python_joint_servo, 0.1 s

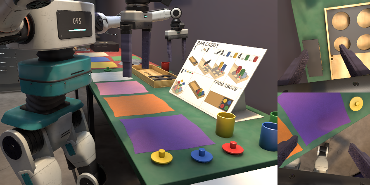R joints 109 28 -88 98 -72 98 -109, 430 -94 216, 0 0 -100, 0 -100 0, 128. L joints 18 92 -9 77 88 -95 -60, 365 651 139, 6 5 -100, -72 -69 -8, 78. Torso joints 362. Base. Camera 722 -770 361, -37 88 -29, 92 39 1
right.servo_j([1.899, 0.489, -1.543, 1.710, -1.257, 1.707, -1.894])
right.gripper.move(0.128)
left.servo_j([0.320, 1.604, -0.165, 1.348, 1.531, -1.660, -1.044])
left.gripper.move(0.078)
torso.move(0.362)
base.move(0.000, 0.000, 0.000)

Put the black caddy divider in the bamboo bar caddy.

right.servo_j([1.900, 0.490, -1.543, 1.709, -1.256, 1.708, -1.896])
left.servo_j([0.561, 1.391, -0.221, 1.213, 1.263, -1.756, -1.176])
